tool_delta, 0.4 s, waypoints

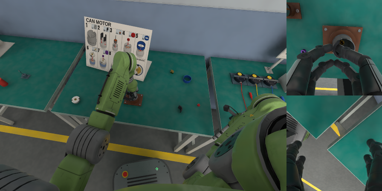R 409 641 199, -1 100 2, 75 -1 66, 126, tips 18 -74 147, 18 74 147, -18 74 147, -18 -74 147. L -78 621 383, -2 100 1, 99 2 -14, 2, tips 18 8 147, 18 -10 148, -18 -7 146, -18 7 146. Base. Camera 684, 0 85 53, 100 0 0

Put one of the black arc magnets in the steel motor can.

R500500500 L500500507497499500498t500496498i500506498m500504498r500496498 B500500500
